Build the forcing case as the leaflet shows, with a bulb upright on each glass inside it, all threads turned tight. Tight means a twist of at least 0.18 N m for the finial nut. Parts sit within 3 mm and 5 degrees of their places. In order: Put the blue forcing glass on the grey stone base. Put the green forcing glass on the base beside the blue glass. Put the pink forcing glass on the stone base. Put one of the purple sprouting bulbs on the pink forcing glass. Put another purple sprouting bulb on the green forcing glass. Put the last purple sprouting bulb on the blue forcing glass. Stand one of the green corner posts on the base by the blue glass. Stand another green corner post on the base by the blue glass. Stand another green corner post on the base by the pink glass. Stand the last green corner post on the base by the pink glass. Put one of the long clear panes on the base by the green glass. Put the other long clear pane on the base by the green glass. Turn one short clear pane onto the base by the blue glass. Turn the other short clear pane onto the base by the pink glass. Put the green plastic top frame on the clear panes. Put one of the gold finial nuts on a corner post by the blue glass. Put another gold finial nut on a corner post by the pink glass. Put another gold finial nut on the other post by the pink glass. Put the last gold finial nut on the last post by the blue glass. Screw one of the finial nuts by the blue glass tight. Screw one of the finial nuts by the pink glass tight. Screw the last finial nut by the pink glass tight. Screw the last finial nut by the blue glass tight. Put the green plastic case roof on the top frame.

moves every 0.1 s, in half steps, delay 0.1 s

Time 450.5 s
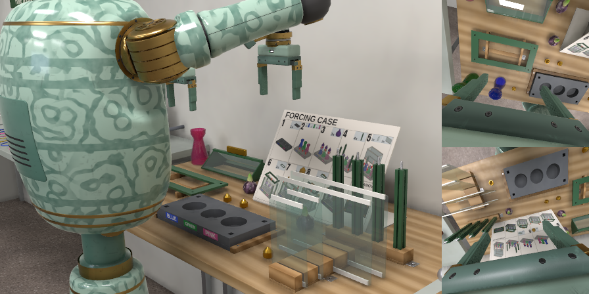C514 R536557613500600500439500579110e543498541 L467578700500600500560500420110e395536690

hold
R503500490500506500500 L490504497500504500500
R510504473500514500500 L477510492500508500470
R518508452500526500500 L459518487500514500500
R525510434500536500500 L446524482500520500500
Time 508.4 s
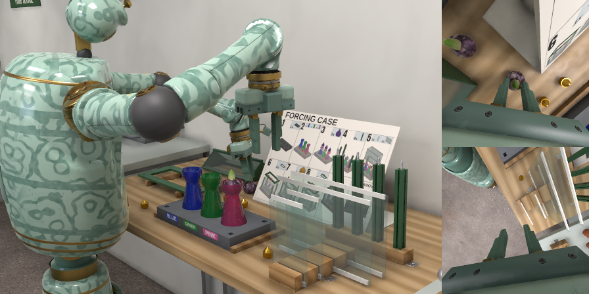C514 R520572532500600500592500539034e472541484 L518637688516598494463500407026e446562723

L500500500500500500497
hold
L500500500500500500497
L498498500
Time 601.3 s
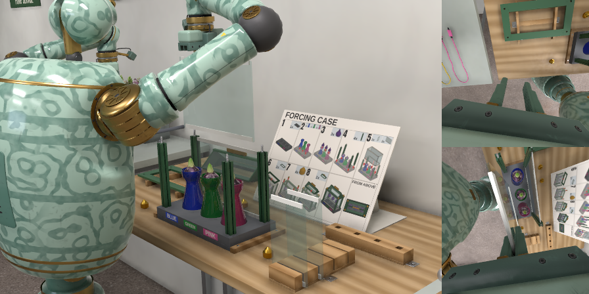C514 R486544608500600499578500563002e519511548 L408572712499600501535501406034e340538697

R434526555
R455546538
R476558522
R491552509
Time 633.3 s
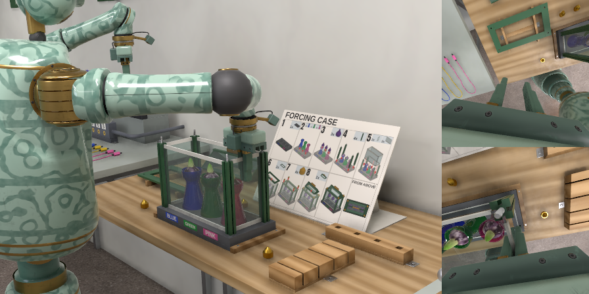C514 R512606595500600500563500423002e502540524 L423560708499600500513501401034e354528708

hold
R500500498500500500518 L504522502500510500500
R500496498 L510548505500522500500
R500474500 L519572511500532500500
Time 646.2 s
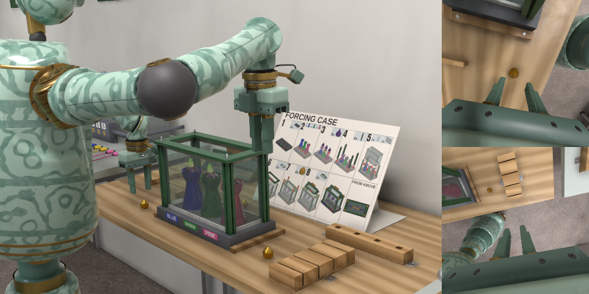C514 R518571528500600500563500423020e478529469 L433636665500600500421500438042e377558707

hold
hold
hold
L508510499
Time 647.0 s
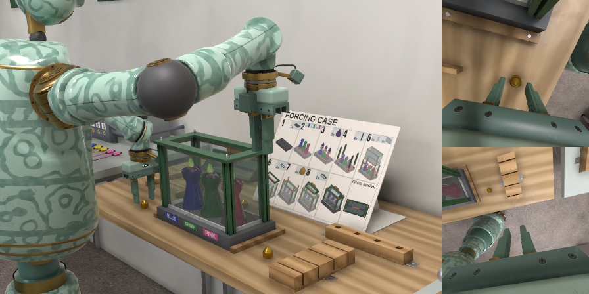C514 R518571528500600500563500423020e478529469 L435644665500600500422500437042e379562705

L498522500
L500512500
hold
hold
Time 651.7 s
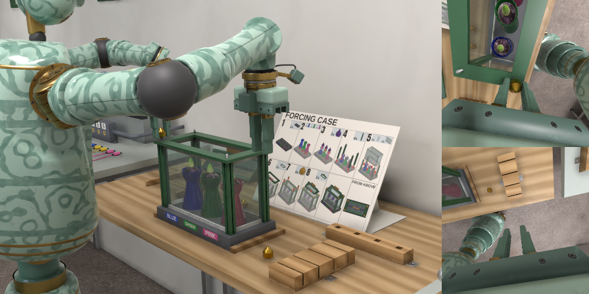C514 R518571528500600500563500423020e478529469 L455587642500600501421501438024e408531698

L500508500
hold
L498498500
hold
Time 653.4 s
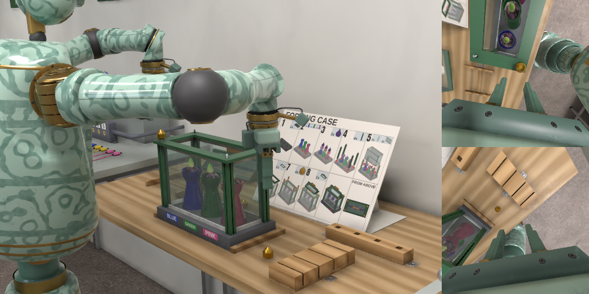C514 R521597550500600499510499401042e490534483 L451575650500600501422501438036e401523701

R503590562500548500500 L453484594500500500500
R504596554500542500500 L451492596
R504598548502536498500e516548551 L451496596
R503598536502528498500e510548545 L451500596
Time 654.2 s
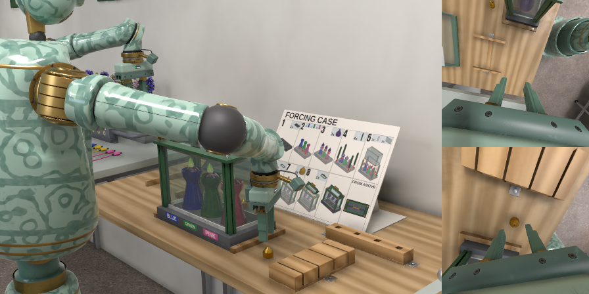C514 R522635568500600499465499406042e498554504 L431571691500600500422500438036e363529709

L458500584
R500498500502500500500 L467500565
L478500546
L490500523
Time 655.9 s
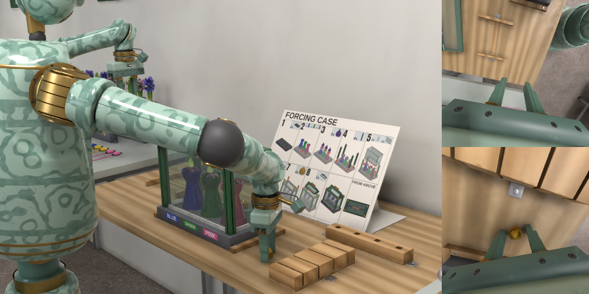C514 R523647568500600500464500407042e497561508 L423572709500600500422500438036e351533708

hold
hold
hold
R500496498
R500484498500500500496
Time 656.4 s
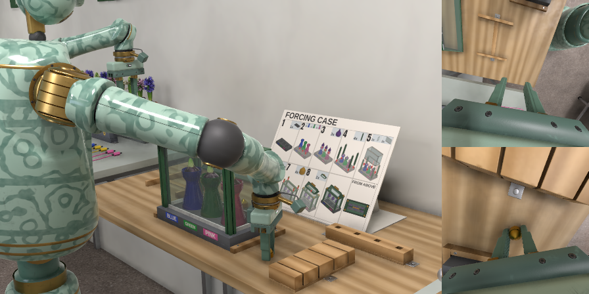C514 R523647568500600500464500407023e497561508 L423572709500600500422500438036e351533708

R500472500
R500470500
R498474500
R498484500
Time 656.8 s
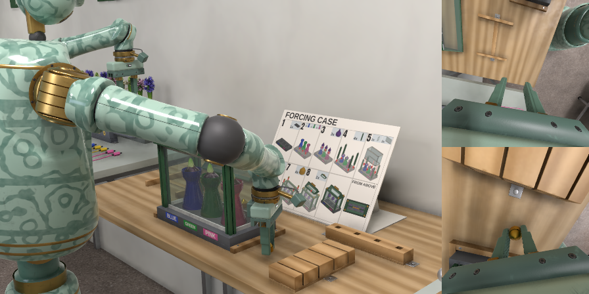C514 R523642568500600500464500407023e497559506 L423572709500600500422500438036e351533708

R500494500
hold
hold
R500474500
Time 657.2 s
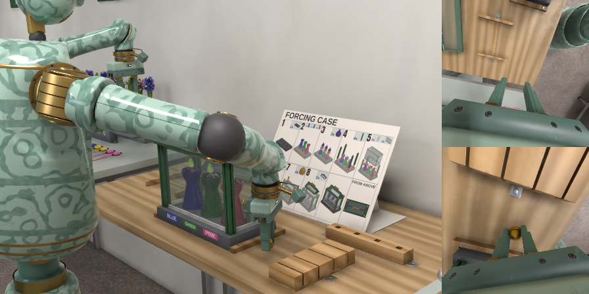C514 R523641568500600500464500407023e498558506 L423572709500600500422500438036e351533708

R498446500
R498420500
R496402502
R494394504
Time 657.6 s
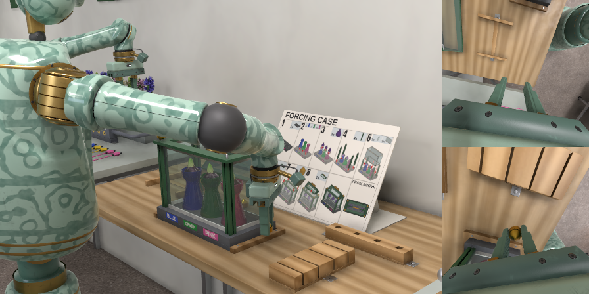C514 R523628568500600500464500407023e498553504 L423572709500600500422500438036e351533708

R491394507
R487394511
R481394514e504444506
R475396518
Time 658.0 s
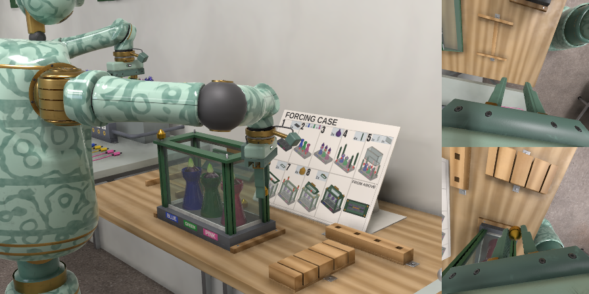C514 R520605570500600500464500407023e499542501 L423572709500600500422500438036e351533708

R468400525
R457410536
R445422544
R440440551
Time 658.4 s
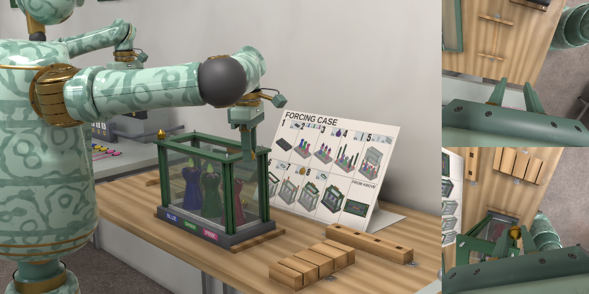C514 R512585576500600500464500407023e499531504 L423572709500600500422500438036e351533708

R440464549
R455494536
R472518520
R487528509
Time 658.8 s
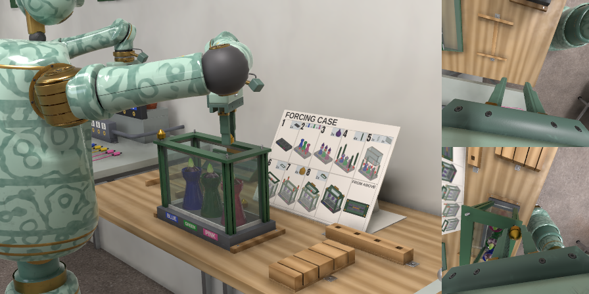C514 R501580585500600500464500407023e501528512 L423572709500600500422500438036e351533708

R494528502
R498516500
hold
hold
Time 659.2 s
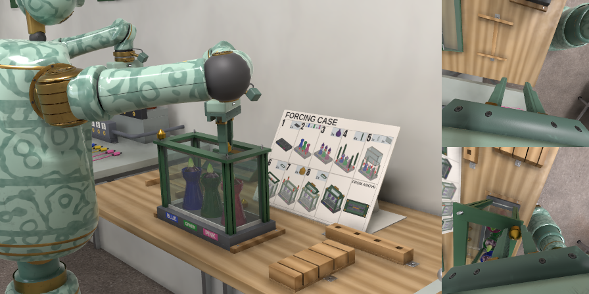C514 R500584586500600500464500407023e501531514 L423572709500600500422500438036e351533708

R500500500
R502502500
R502504500500500502500
R500506500
R500508500
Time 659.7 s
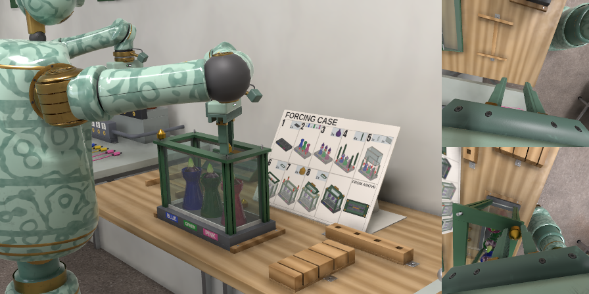C514 R501585586499600500464500407023e501531514 L423572709500600500422500438036e351533708

R498508500
R498506500
R500506498
R500506498
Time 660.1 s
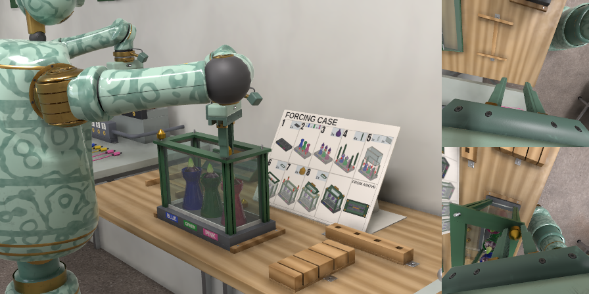C514 R500587586499600500464500407023e501532514 L423572709500600500422500438036e351533708

hold
hold
R500498500
hold
hold
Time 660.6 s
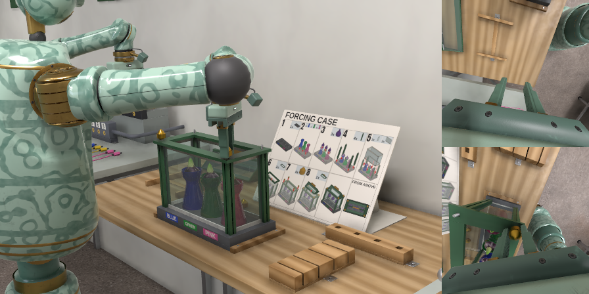C514 R501587586499600500464500407023e501532514 L423572709500600500422500438036e351533708

hold
R498500498500500500512
hold
hold
R500498500
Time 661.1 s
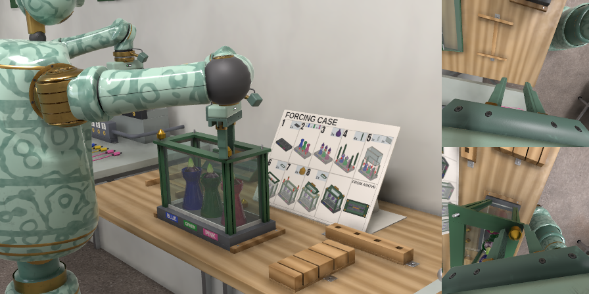C514 R501587586499600500464500407035e501532514 L423572709500600500422500438036e351533708

hold
R500484500
R500462498
R501448492
R504444480
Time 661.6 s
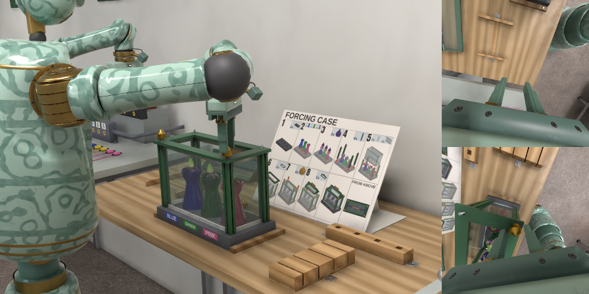C514 R501582586499600500464500407035e501530513 L423572709500600500422500438036e351533708

R512450455500498500500
R520460428
R527472410500496500500
R530484403500496498500
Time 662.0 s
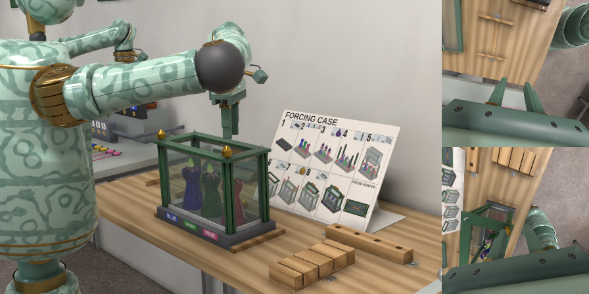C514 R504572574499600500466500406035e499525505 L423572709500600500422500438036e351533708

R530492401500496498500
R530496401498496500500
R530498401498496500500
R530500399500496500500
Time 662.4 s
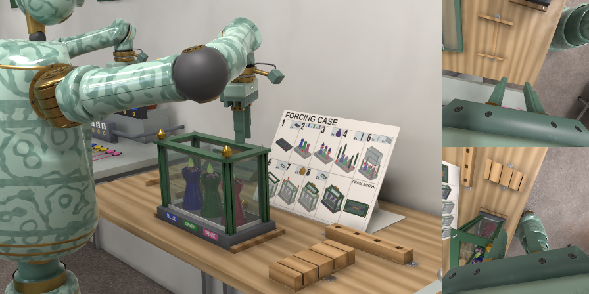C514 R510571553499600501469501405035e491526486 L423572709500600500422500438036e351533708

R528502401498496500500
R527500410498496498500
R524500426
R518500446498498500500
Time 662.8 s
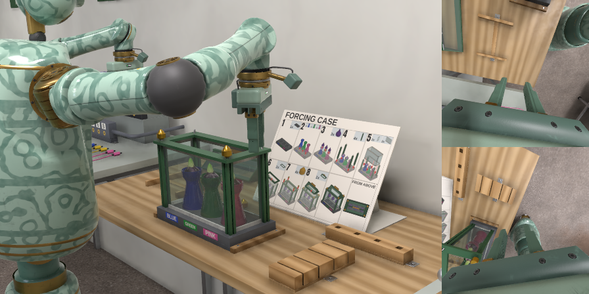C514 R516571533500600501471501404035e482529472 L423572709500600500422500438036e351533708

R510500471498498500500
R503500490
hold
hold
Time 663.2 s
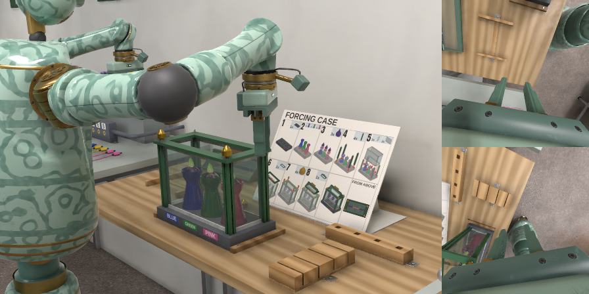C514 R518571528500600501472501404035e478530469 L423572709500600500422500438036e351533708

hold
B501502494
B504506482
B508512465
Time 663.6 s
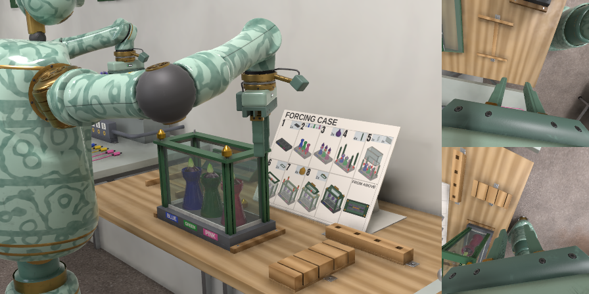C514 R517571527500600500471500404035e478530469 L424572709500600501421500439036e352533708

B511517451
B514521440
B515523433
B516523430
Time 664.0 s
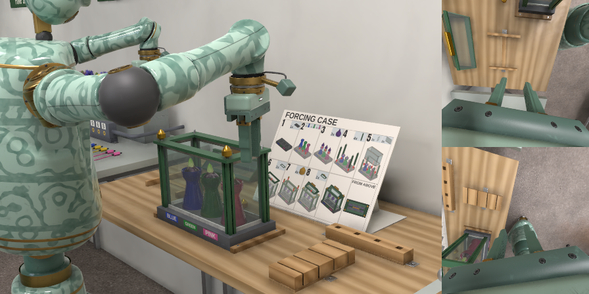C514 R510571516500600500457500410035e464530465 L446572710500600500412500452036e372533719

B515522434
R500500498 B514520442
B511516452
B507511466
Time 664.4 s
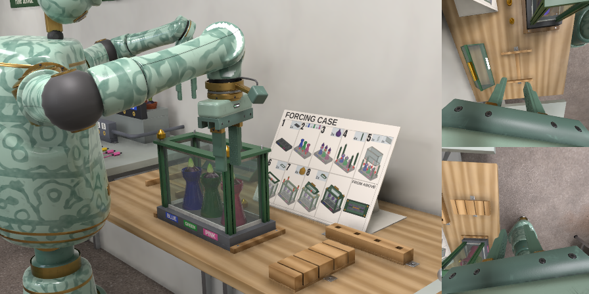C514 R500571504500600500441500419035e444530462 L473572707500600500405500469036e403533730

B503506483
hold
hold
hold
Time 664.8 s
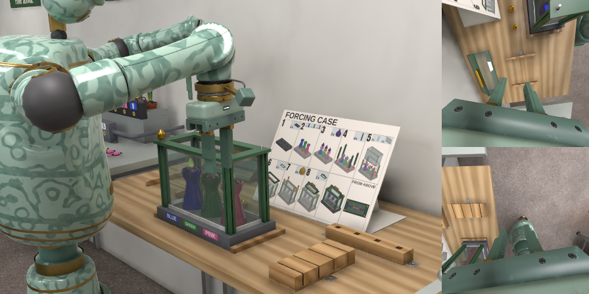C514 R496571501500600500437500422035e437530462 L479572705500600500404500473036e413533732

hold
L509514485500496500500
L520530468500492500506
L532546451500488500500
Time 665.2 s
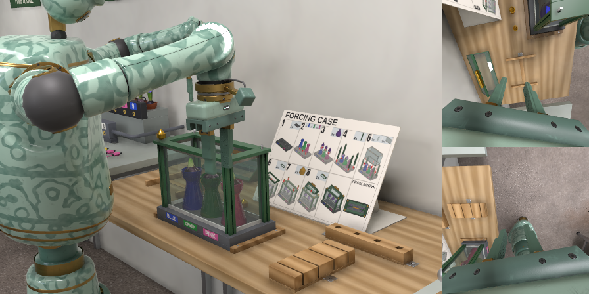C514 R496571501500600500437500422035e437530462 L480574703500600500404500471036e414533731

L541558439500486500500
L545564432500484500500
L546566428500484500500
L548568428500484500500
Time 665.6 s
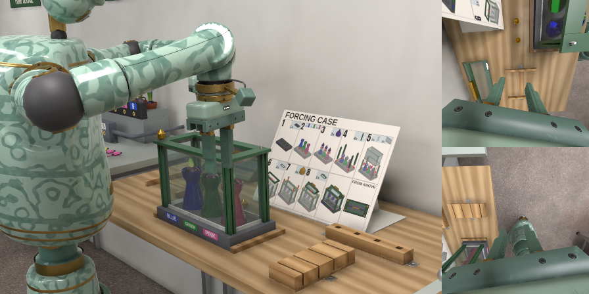C514 R496571501500600500437500422035e437530462 L489587690499600501408500461042e425535728

L548568428500484498500
L547568430500482498500
L545572430498482498500
L543574436498484498500
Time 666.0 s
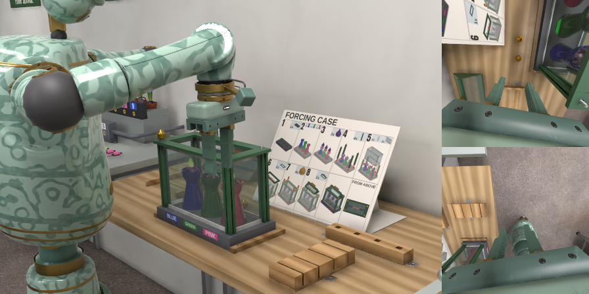C514 R496571501500600500437500422035e437530462 L499602674499600501413500450042e441540720

L541580439500486498500
L536584443500488498500
L532588449500488498500
L527590462500490498500
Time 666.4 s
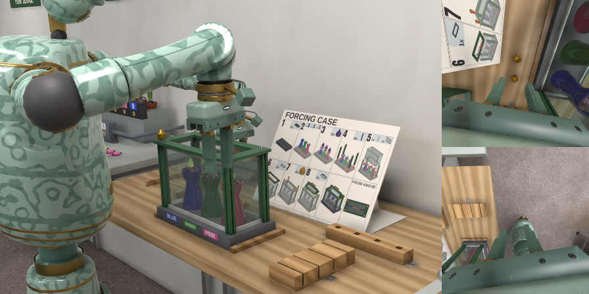C514 R496571501500600500437500422035e437530462 L507619662499600500419500442042e453549710

L520588472500494498500
L511570485500496498500
L504550494
L500526500
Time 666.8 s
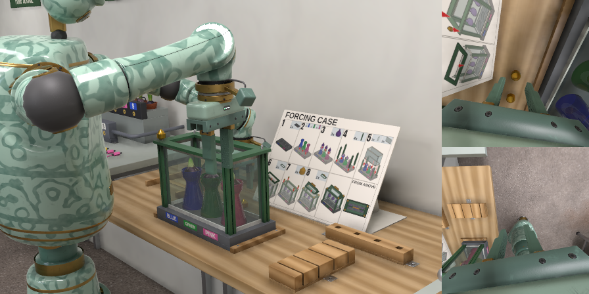C514 R496571501500600500437500422035e437530462 L511636656500600501422500438042e457559701

hold
hold
hold
L498512498
L498524498
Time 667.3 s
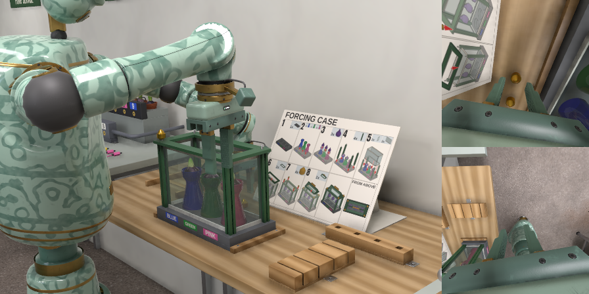C514 R496571501500600500437500422035e437530462 L511638656500600500422500438042e457561701

L498532498
L500536500
L500530500
L500522500e503506492
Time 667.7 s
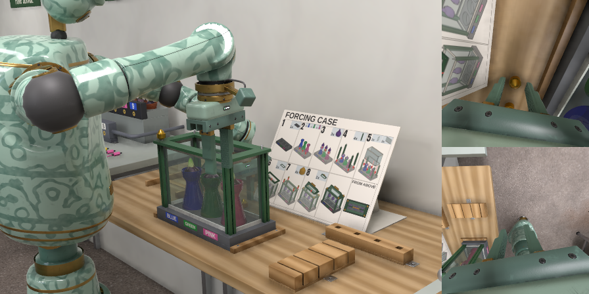C514 R496571501500600500437500422035e437530462 L511645656500600500422500438042e457565699

L498512500
hold
hold
L500498500500500500478
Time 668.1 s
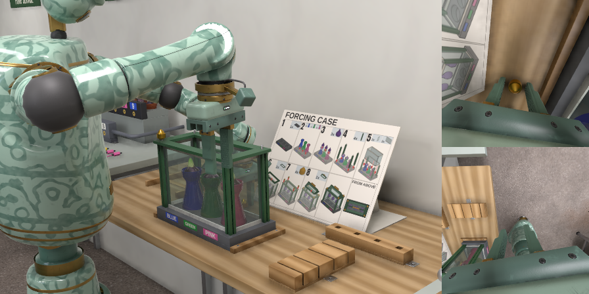C514 R496571501500600500437500422035e437530462 L511648656500600500422500438042e458565698

hold
hold
hold
L498496500
L498484500500500500495
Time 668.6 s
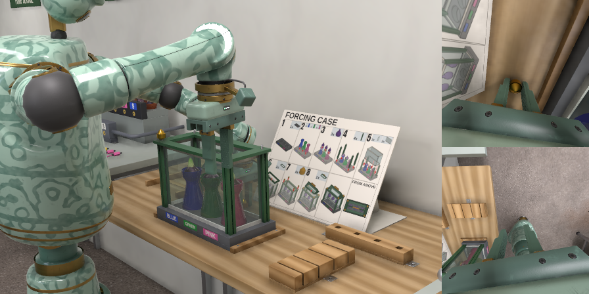C514 R496571501500600500437500422035e437530462 L511648656500600500422500438024e458565698

L500472502
L500470500
L500474500
L498484500
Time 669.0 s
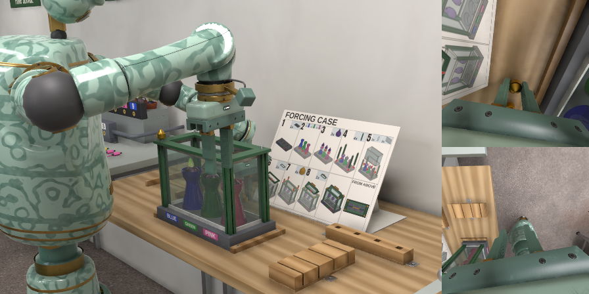C514 R496571501500600500437500422035e437530462 L511643656500600500422500438024e458563699

hold
hold
L500500500
L500496500
L500472500
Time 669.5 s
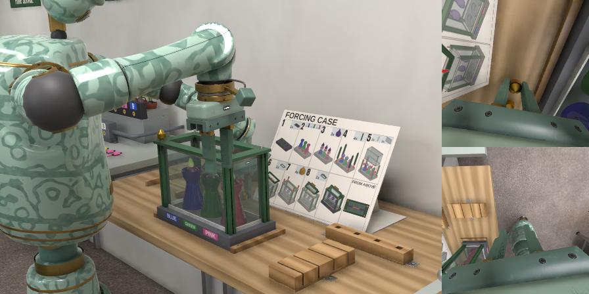C514 R496571501500600500437500422035e437530462 L511642656500600500422500438024e458562700

L500444500
L500416496
L501396492
L503390488
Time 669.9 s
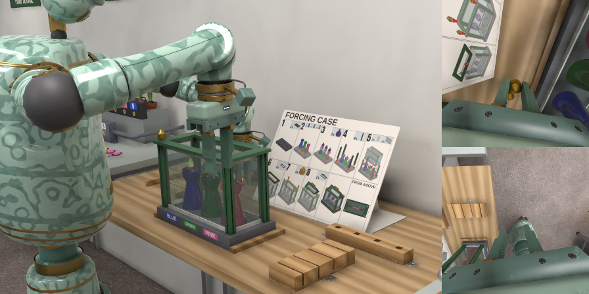C514 R496571501500600500437500422035e437530462 L511628655501600500422501438024e458557702

L503388482
L504388476
L507390467
L510396455
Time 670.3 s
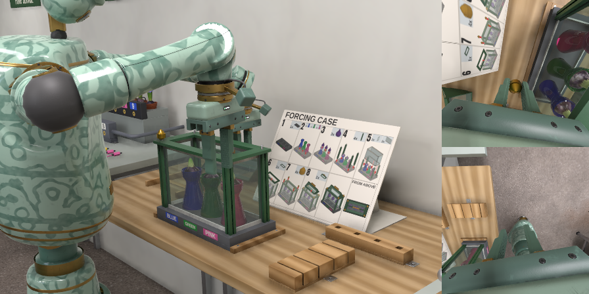C514 R496571501500600500437500422035e437530462 L512605651501600501422501438024e460544703

L514402443
L516416426
L519432412
L520456402
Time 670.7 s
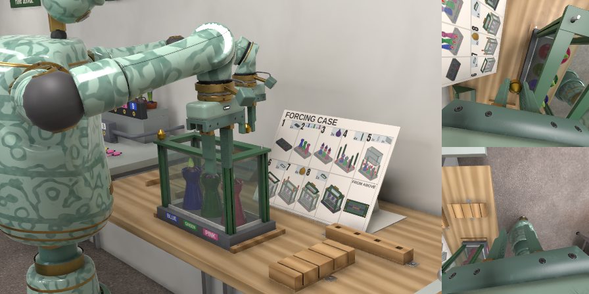C514 R496571501500600500437500422035e437530462 L515585638500600501422500438024e465532694

L524472394
L524484394
L524492396
L519508412
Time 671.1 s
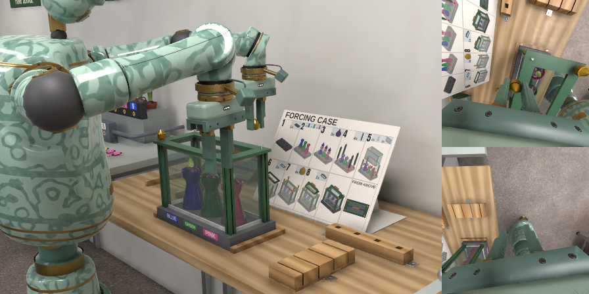C514 R496571501500600500437500422035e437530462 L520580615499600501422500438024e473527674

L515522437498500498500
L509530465
L503530488
L500520500
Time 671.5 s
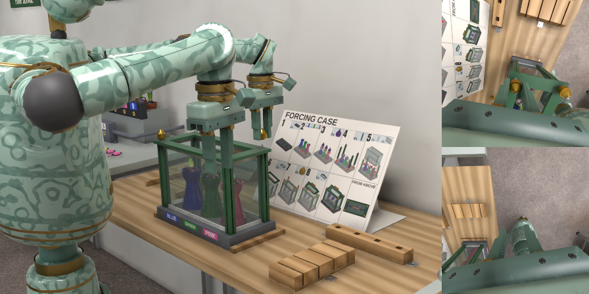C514 R496571501500600500437500422035e437530462 L523584604500600501422500438024e475529659

hold
L498500500
hold
hold
